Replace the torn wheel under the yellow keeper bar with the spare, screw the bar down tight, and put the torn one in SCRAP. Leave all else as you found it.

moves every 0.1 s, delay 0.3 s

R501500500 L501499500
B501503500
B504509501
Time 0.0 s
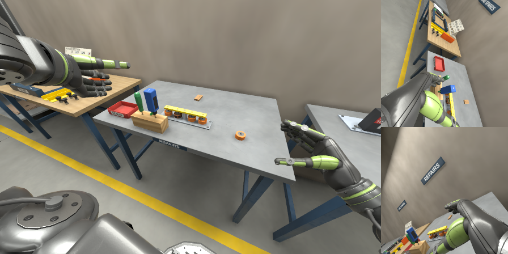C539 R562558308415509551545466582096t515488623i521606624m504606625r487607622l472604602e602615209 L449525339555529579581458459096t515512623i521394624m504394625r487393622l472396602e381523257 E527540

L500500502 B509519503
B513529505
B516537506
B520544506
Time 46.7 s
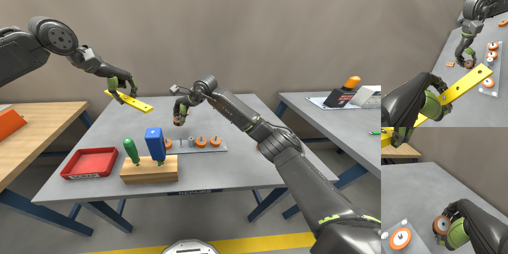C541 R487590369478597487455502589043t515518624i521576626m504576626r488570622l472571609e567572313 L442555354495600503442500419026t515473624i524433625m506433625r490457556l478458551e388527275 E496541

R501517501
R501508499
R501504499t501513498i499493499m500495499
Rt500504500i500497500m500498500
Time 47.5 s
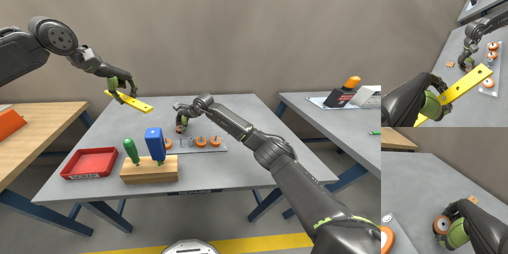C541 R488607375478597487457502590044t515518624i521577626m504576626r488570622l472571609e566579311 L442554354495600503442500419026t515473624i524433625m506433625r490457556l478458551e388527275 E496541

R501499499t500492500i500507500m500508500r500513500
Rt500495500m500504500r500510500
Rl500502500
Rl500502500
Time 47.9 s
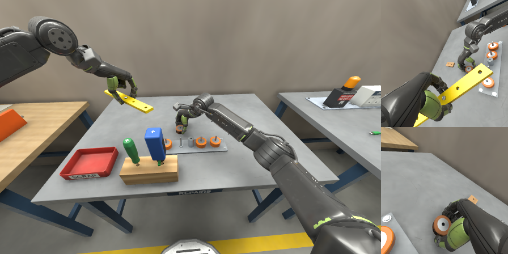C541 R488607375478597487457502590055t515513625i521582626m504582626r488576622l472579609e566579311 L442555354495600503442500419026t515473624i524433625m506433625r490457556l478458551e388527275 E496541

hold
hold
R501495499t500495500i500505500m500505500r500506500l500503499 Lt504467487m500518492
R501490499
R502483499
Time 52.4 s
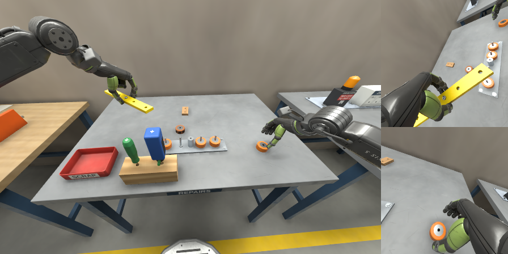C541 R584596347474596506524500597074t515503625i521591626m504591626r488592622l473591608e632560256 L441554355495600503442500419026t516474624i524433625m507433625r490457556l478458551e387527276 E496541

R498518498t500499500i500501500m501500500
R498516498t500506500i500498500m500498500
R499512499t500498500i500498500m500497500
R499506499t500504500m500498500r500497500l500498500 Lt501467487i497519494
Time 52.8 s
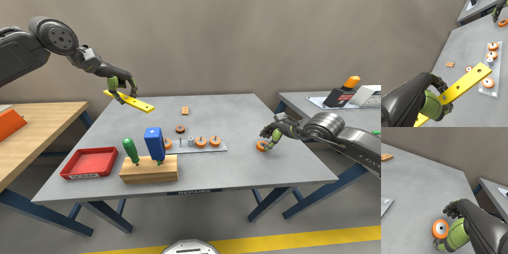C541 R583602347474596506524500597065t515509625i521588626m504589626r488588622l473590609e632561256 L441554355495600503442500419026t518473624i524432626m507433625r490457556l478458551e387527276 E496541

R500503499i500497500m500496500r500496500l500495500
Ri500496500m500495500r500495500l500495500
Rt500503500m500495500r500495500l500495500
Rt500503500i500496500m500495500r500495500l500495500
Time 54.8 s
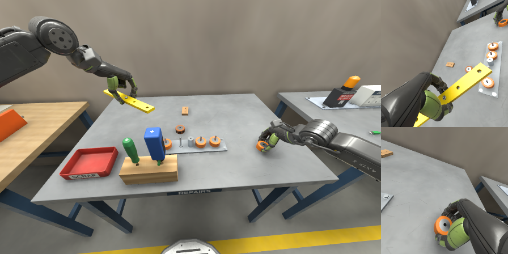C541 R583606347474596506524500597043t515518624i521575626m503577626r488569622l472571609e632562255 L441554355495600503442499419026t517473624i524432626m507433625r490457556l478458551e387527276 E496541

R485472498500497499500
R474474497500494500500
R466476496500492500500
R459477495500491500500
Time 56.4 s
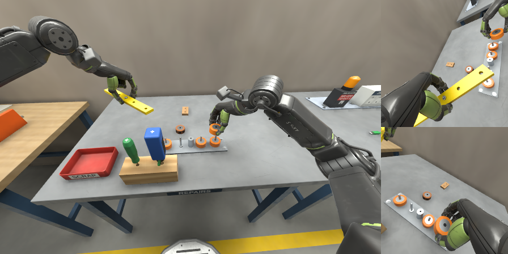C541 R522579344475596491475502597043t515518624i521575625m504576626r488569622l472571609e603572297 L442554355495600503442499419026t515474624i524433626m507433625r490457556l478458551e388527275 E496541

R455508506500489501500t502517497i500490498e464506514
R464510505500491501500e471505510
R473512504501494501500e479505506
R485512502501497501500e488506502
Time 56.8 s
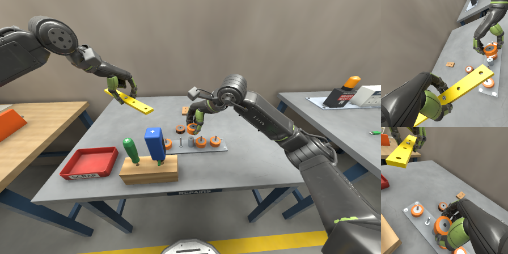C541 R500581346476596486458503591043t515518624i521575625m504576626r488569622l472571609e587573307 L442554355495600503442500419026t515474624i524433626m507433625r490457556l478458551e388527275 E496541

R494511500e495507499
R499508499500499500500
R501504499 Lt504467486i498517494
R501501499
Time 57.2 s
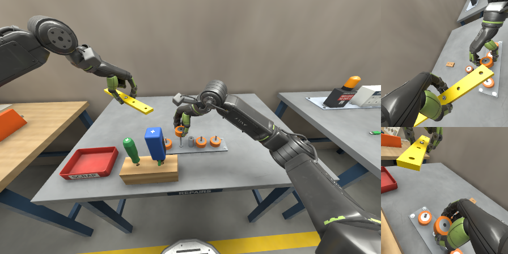C541 R490586348477596484451503587043t515518624i522575625m504576626r488569622l472571609e577575310 L442554355495600503442500419026t515474624i524433626m507433625r490457556l478458551e388527275 E496541

hold
hold
Rm500492497
hold
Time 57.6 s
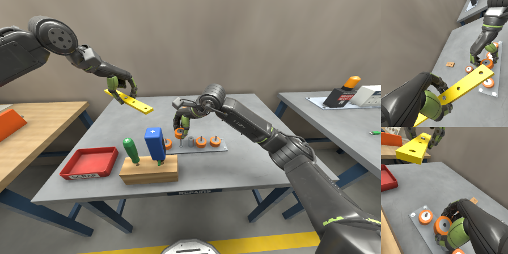C541 R490589348477596484450503587043t515518624i522575625m504576626r488569622l472571609e577576309 L442554355495600503442500419026t516474624i524433626m507433625r490457556l478458551e388527275 E496541

hold
hold
hold
R503499499
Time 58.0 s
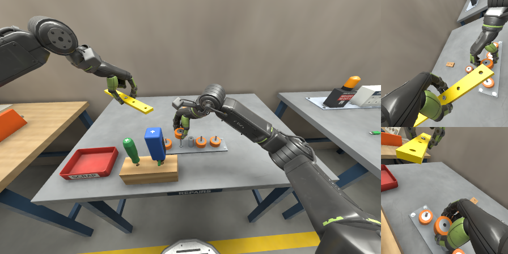C541 R490589348477596484450503587043t516518624i522574625m504576625r488569622l472571609e577576309 L442554355495600503442500419026t516474624i524433626m507433625r490457556l478458551e388527275 E496541

hold
hold
hold
R500499498501500500500
R500501496504500499500
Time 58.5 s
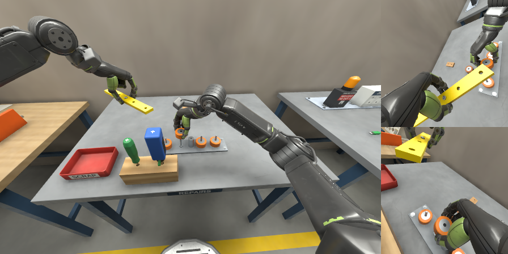C541 R490589348477596484451503587043t516518624i522574625m504576625r488569622l472571609e578576309 L442554355495600503442500419026t516474624i524433626m507433625r490457556l478458551e388527275 E496541

R500502495504500498500
R500502497
R500502499
R501504499
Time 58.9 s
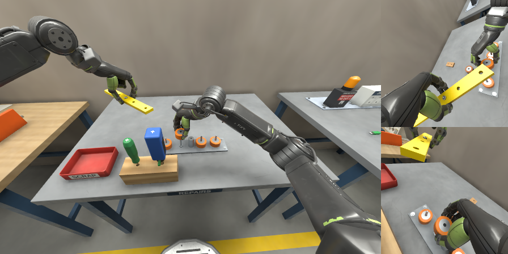C541 R490590347479597487450500587043t516518624i522574625m504576625r488569622l472571609e578577309 L442554355495600503442500419026t516474624i524433626m507433625r490457556l478458551e388527275 E496541

R501504499
R501503499
R502503499
R502504499
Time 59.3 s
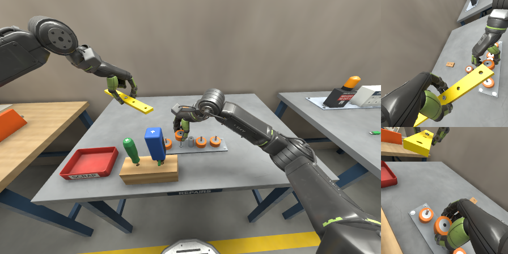C541 R490591347479597488451500587043t516518624i522575625m504576625r488569622l472571609e578577309 L442554355495600503442500419026t516474624i524433626m507433625r490457556l478458551e388527275 E496541

R502503499
hold
hold
hold
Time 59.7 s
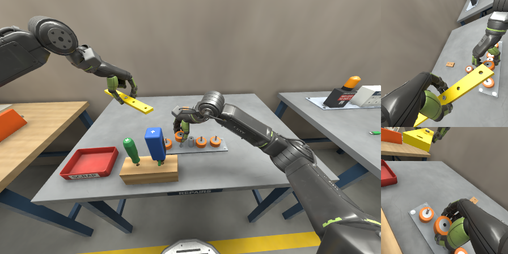C541 R490593347479597488450500587043t516518624i522575625m504576625r488569622l472571609e578578308 L442554355495600503442500419026t516474624i524433626m507433625r490457556l478458551e388527275 E496541

R502501499 Lt505466486m498518492
R502504499
R501508499
R501512498
R502514499
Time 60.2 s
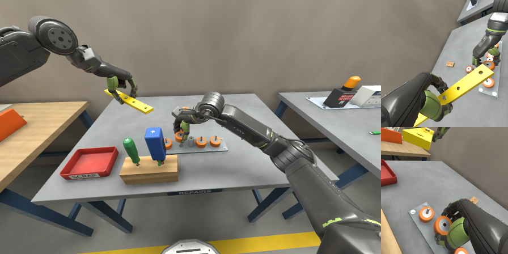C541 R490594347479597488450500587043t516518624i522575625m504576625r488569622l472571609e579579308 L442554355495600503442500419026t516474624i524433626m507433625r490457556l478458551e388527275 E496541

R502515499
R502514499
R502510499 Lt502466487m500516493
R502506499
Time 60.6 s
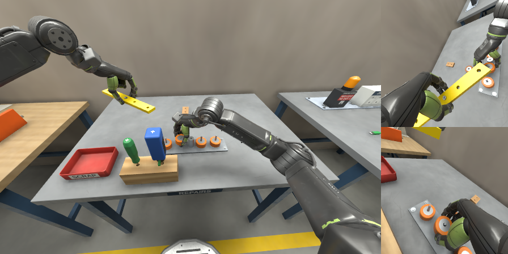C541 R490599347479597488450500587043t516518624i522575625m504576625r488569622l472571609e579581307 L442554355495600503442500419026t518474624i524433626m505434625r490457556l478458551e388527275 E496541

R502504499t500513498i499493499m501493498
Rt500504500i500498500m500498500
Rt500499500i500501500m500501500r500501500l500501500
Rt500497500i500503500m500503500r500504500l500504500 Lt501466487
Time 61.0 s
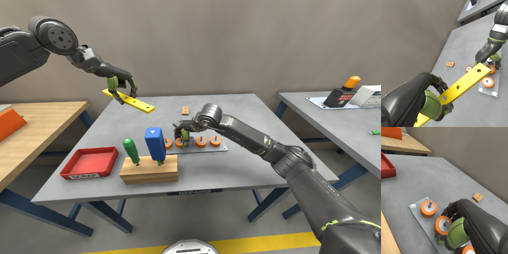C541 R490604347479597488450500587043t516518624i522575625m504576625r488569622l472571609e580583306 L442554355495600503442500419026t517474624i524433626m506433625r490457556l478458551e388527275 E496541

Rt500495500i500505500m500505500r500506500l500506500
Rt499487500i500512500m500512500r500513500l501516500
Rt499490500i499510500m500508500r500513500
Rt499494500i499506500r500512500
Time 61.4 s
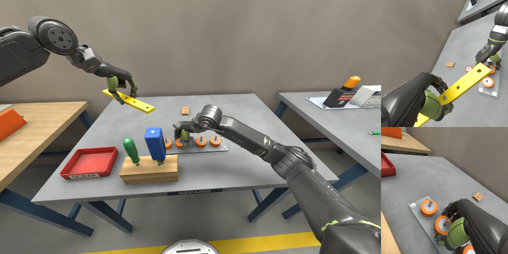C541 R490604347479597488450500587047t516516624i522577625m504578625r488570622l472572609e580584306 L442554355495600503442500419026t517474624i524433626m506433625r490457556l478458551e388527275 E496541

Rl500502500
Rl499502500
hold
hold
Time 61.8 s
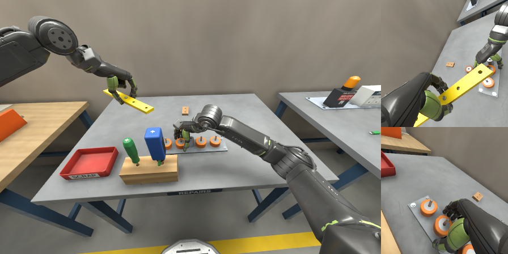C541 R490604347479597488451500587067t515506625i521588625m504587625r488585622l473588609e580584306 L442554355495600503442500419026t516474624i524433625m506433625r490457556l478458551e388527275 E496541

R500495499
R500490499
R501483499
R501477499
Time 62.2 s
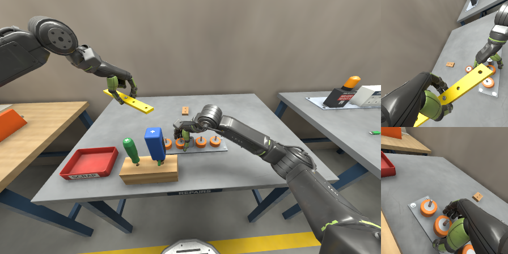C541 R490604347479597488451500587067t515506625i521588626m504587625r488588622l472590609e580584306 L442554355495600503442500419026t516474624i524433625m506433625r490457556l478458551e388527275 E496541

R502471499e495489506 L503497498
R503467499500501501500 L506496498500499500500
R506463499500501502500 L514493497500496500500
R510461500499502503500t500497500i500503500m500503500r500504500l500503499 L523491496500492500500
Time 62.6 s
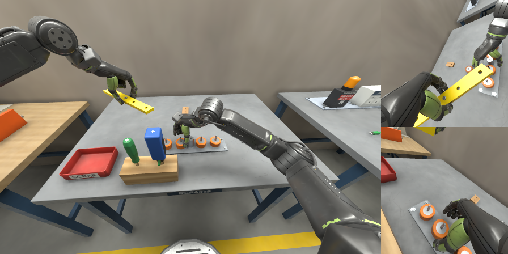C541 R490596347479597488451500587067t515506625i521588626m504587625r488588622l472590609e579580307 L442554355495600503442500419026t516474624i524433625m506433625r490457556l478458551e388527275 E496541

R517459501498503505500 L534489495501489501500
R522458501498505506500m500503500 L542491494501487501500e522479511
R526459502498506508500 L547497493500485501500e526478512
R529461502497506509500 L547504493500485501500e529482515
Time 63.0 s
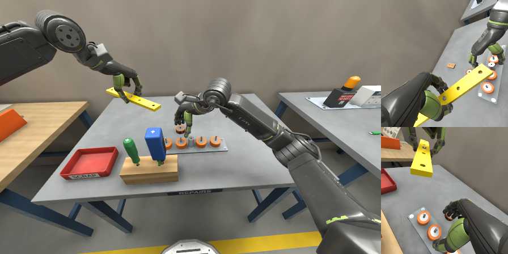C541 R493580347475596488453499588069t515505625i521589626m504589625r488590622l472591609e579574310 L449552354495600502449500414026t516474624i524433625m506433625r490457556l478458551e390525277 E496541

R532465502497506510500 L546513493501485500500e531486516
R534471502497507511500 L544519493501485500500e533489517
R536480502496508511500 L541525494500486500500e534493518
R537488502496508512500 L539529494500487500500e535497519
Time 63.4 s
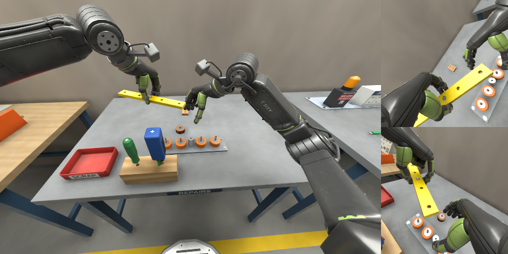C541 R503563349463592486461498592073t515503625i521591626m504591625r488591622l472592608e585568309 L468553351493600501468499405026t516474624i524433625m506433625r490457556l478458551e400516282 E496541

R537500502496508512500 L535534495501488500500e535501518
R537511502496508512500 L532535495501489500500
R535522502496508512500 L529536495500490500500
R532528501497507511500 L527537495500491500500
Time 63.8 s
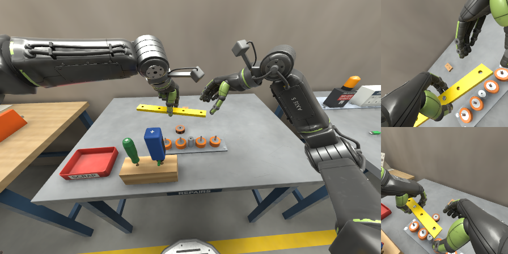C541 R518556350446583487472497596073t515503625i521591626m504591625r488591622l472592608e596569303 L485565349493600500488499401026t516474624i524433625m506433625r490457556l478458551e414513290 E496541

R526530501497506509500 L522534496500492500500
R521527501497505507500e513519473 L517530497501494500500e525511510
R514520500498503504500 L510522498501496500500e518508507
R507513499499502502500 L504515498e510506504
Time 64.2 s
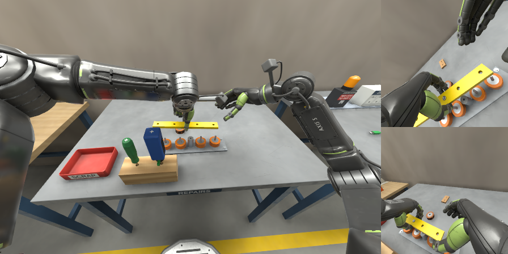C541 R532565352431572490484498599073t515503625i521591626m504591625r488591622l472592608e609578289 L498581347492600499503499400026t516474624i524433625m506433625r490457556l478458551e429517297 E496541

R502505499500501501500 L500508498
R500501499 L499504498
hold
hold
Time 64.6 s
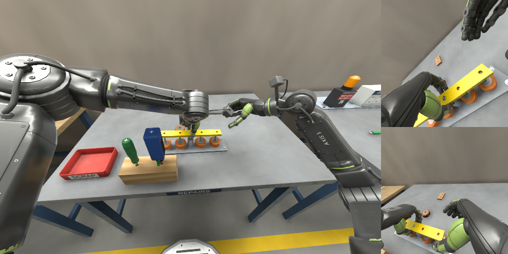C541 R538574352426567491489500599073t515503625i521591626m504591625r488591622l472592608e613584280 L502591347492600499508500400026t516474624i524433625m506433625r490457556l478458551e436521301 E496541

hold
hold
hold
R497498499 L497498499
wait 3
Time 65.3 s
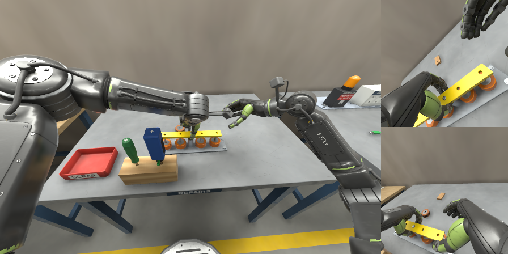C541 R538574352426567491488500599073t515503625i521591626m504591625r488591622l472592608e614585280 L502592347492600499508500400026t516474624i524433625m506433625r490457556l478458551e437521301 E496541

R499499499 L498501500499500499500
L498503500499501497500
L498502500
L499500499
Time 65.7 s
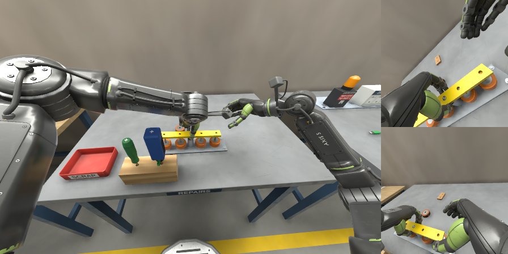C541 R537574352426567491488500599073t515503625i521591626m504591625r488591622l472592608e613585280 L501592347492600499508500400026t516474624i524433625m506433625r490457556l478458551e436521301 E496541

hold
hold
L499498499
hold
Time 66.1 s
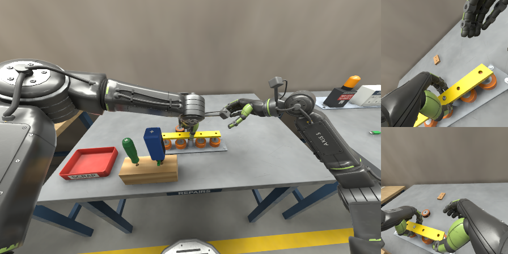C541 R537574352426567491488500599073t515503625i521591626m504591625r488591622l472592608e613585280 L501593347494600498507499400026t516474624i524433625m506433625r490457556l478458551e434523301 E496541

Lt502465486
hold
hold
hold
L500500499
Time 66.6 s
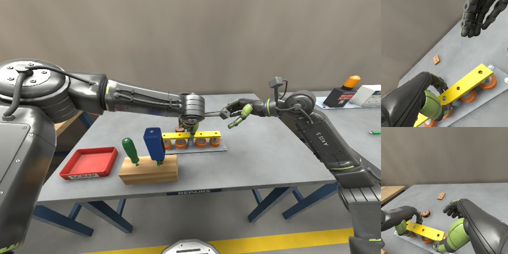C541 R537574352426567491488500599073t515503625i521591626m504591625r488591622l472592608e613585280 L501593347494600498507499400026t516474624i524433625m506433625r490457556l478458551e434523301 E496541

L500501499
L500502499
hold
L499500499
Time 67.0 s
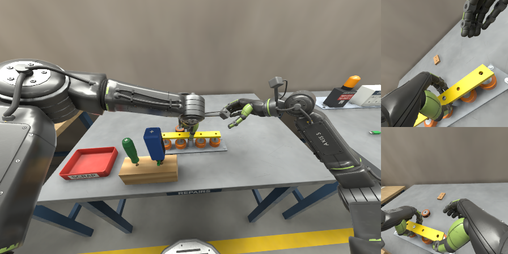C541 R537574352426567491488500599073t515503625i521591626m504591625r488591622l472592608e613585280 L501593347494600498507499400026t515474624i524433625m506433625r490457556l478458551e434523301 E496541

hold
L499500499t504466486
hold
L499501498
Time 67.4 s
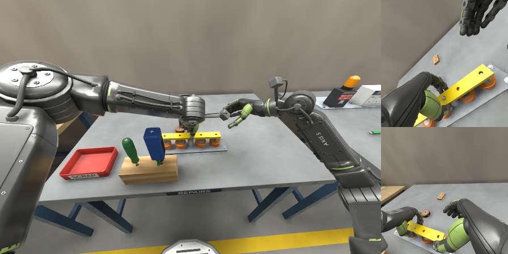C541 R537574352426567491488500599073t515503625i521591626m504591625r488591622l472592608e613585280 L501595347494600498507499400026t515474624i524433625m506433625r490457556l478458551e435523302 E496541

L499502498
L499498499
hold
hold
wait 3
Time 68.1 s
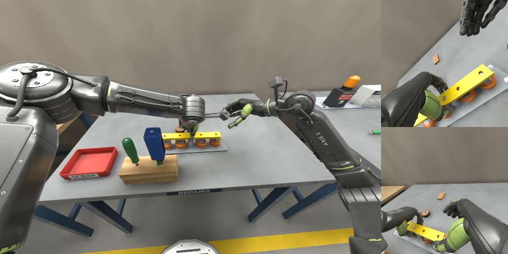C541 R537574352426567491488500599073t515503625i521591626m504591625r488591622l472592608e613585280 L501595347494600498507499400026t515474624i524433625m506433625r490457556l478458551e435523302 E496541

L500496498500498500500
L500494498501497501500t505466486
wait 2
L499498499
hold
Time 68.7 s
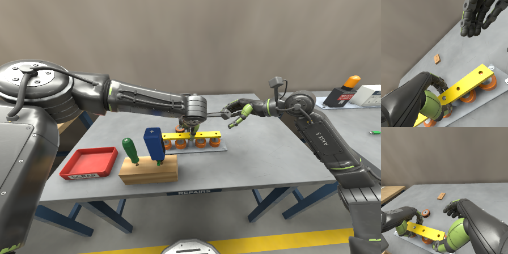C541 R537574352426567491488500599073t515503625i521591626m504591625r488591622l472592608e613585280 L502594347493600499510499400026t515474624i524433625m506433625r490457556l478458551e436523301 E496541

hold
L499498499
L499499499500502499500
L498500500
L498501500499501499500
L499501499
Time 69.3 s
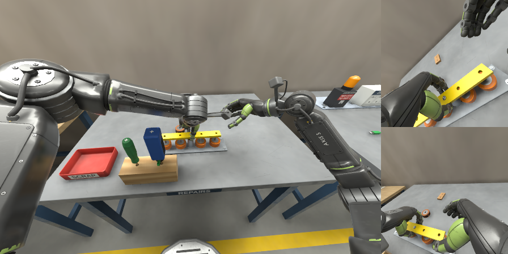C541 R537574352426567491488500599073t515503625i521591626m504591625r488591622l472592608e613585280 L502593347493600499510499400026t516474624i524433625m506433625r490457556l478458551e436523301 E496541

hold
L500500498
hold
L499500499
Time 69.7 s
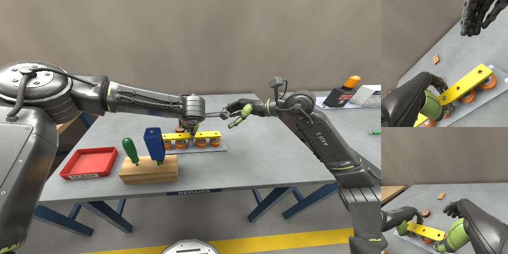C541 R537574352426567491488500599073t515503625i521591626m504591625r488591622l472592608e613585280 L501594347495600498508498400026t516474624i524433625m506433625r490457556l478458551e435524302 E496541

L499500499
L499500499
L499500499
L499500499
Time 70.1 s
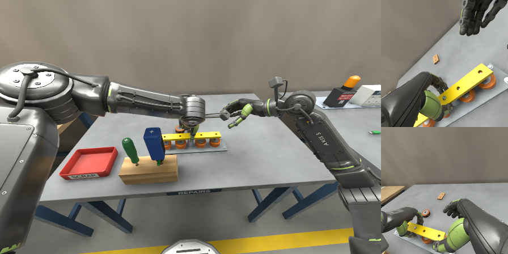C541 R537574352426567491488500599073t515503625i521591626m504591625r488591622l472592608e613585280 L501595347494600498508498400026t516474624i524433625m506433625r490457556l478458551e435524302 E496541

L499501499
L499501499
L500501499
L500501499
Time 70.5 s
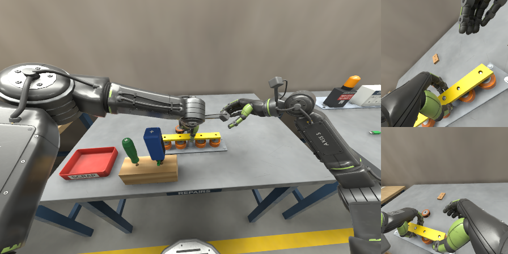C541 R537574352426567491488500599073t515503625i521591626m504591625r488591622l472592608e613585280 L501596347494600498508498400026t516474624i524433625m506433625r490457556l478458551e435524302 E496541

hold
hold
hold
L499500499t501482495i498509498m500508497
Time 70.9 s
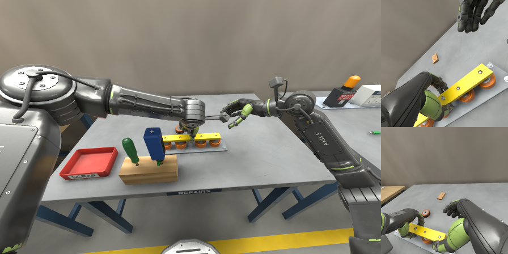C541 R537574352426567491488500599073t515503625i521591626m504591625r488591622l472592608e613585280 L501597347494600498508498400026t516474624i524433625m506433625r490457556l478458551e435525302 E496541

Lt500499500i500500501m500501500
Lt500502500i500498500m500498500
Lt500504500i501496500m500496500
Lt500510500i500490499m500490500r500501502l500501501
Lt500513500i500487500m500487500r500503503l501503503
Lt500508500i499492500m500492500r500502506l501502505
Lt499502500r500501504
